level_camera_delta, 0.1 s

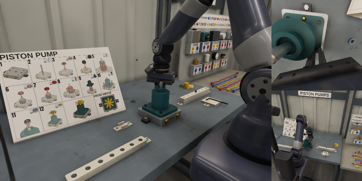R 110 296 720, 0 100 -1, -90 0 44, 13. Base. Camera 352, 0 34 94, 100 -1 0

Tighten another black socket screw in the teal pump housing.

R498500500500445500500 B500500500
